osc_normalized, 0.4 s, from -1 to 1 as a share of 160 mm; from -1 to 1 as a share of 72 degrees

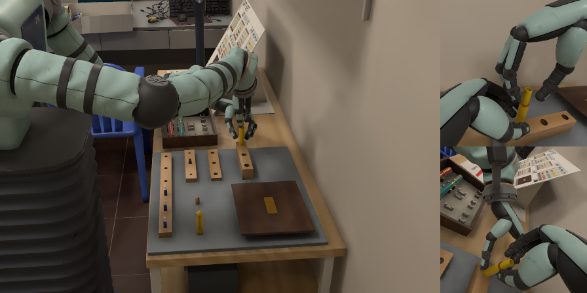R 552 42 110, 0 0 -100, 35 94 0, 19, tips 13 24 104, 20 55 106, 5 55 105. L 552 49 66, -1 -82 -57, -100 1 0, 18, tips 13 -24 105, 20 -54 106, 5 -54 105. Base. Camera 391 -1082 661, 8 87 -48, 100 -9 0

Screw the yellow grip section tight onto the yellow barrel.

[0.003, 0.000, -0.054, 0.000, 0.000, 0.000, 0.53, 0.000, 0.000, 0.000, 0.000, 0.000, 0.000, 0.000, 0.000, 0.000, 0.000, 0.000, 0.000, 0.000, 0.000, 0.000, 0.57, 0.000, 0.000, 0.000, 0.000, 0.000, 0.000, 0.000, 0.000, 0.000, 0.000, 0.000, 0.000]
